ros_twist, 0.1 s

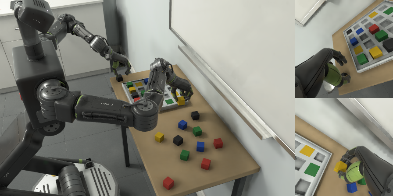R 586 -152 844, 0 0 -100, 98 -18 0, 25, tips 15 28 124, 24 68 125, 6 68 125, -10 43 56, -22 41 51. L 416 197 829, 0 0 -100, -100 -2 0, 37, tips 15 -21 124, 24 -73 125, 6 -73 125, -10 -40 66, -21 -39 60. Base. Camera 45 -1077 1669, 30 74 -61, 92 -40 -3

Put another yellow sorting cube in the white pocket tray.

right_twist: {linear: {x: -0.019, y: 0.233, z: 0.001}, angular: {x: -0.02, y: 0.00, z: 0.13}}
right_gripper: {position: 0.010}
right_thumb: {thumb_x: 0.000, thumb_y: 0.000, thumb_z: 0.000}
right_index: {index_x: 0.000, index_y: 0.000, index_z: 0.000}
right_middle: {middle_x: 0.000, middle_y: 0.000, middle_z: 0.000}
right_ring: {ring_x: 0.000, ring_y: 0.000, ring_z: 0.000}
right_little: {little_x: 0.000, little_y: 0.000, little_z: 0.000}
left_twist: {linear: {x: -0.003, y: 0.060, z: -0.012}, angular: {x: -0.01, y: 0.01, z: 0.05}}
left_gripper: {position: 0.037}
left_thumb: {thumb_x: 0.000, thumb_y: 0.000, thumb_z: 0.000}
left_index: {index_x: 0.000, index_y: 0.000, index_z: 0.000}
left_middle: {middle_x: 0.000, middle_y: 0.000, middle_z: 0.000}
left_ring: {ring_x: 0.000, ring_y: 0.000, ring_z: 0.000}
left_little: {little_x: 0.000, little_y: 0.000, little_z: 0.000}
cmd_vel: {linear: {x: 0.000, y: 0.000}, angular: {z: 0.00}}
